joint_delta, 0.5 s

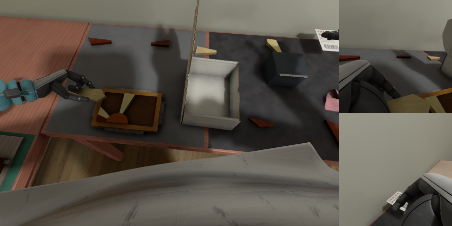R joints -42 62 43 131 16 -60 134, 439 -520 221, 81 14 -57, 17 -99 0, 24, tips 15 20 124, 15 74 126, 7 44 75. L joints 48 64 -69 92 142 -35 -25, 452 217 71, -27 -75 -60, -94 34 -1, 19, tips 15 -22 124, 15 -68 126, 7 -44 68. Torso joints 306. Base. Head -9 66. Camera 128 -9 538, 41 -6 -91, -15 -99 0

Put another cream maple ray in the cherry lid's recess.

R500500500502499499500499t500500500m500500500 L500499501497501497498485t501494499i501505498m500500499 B491453593
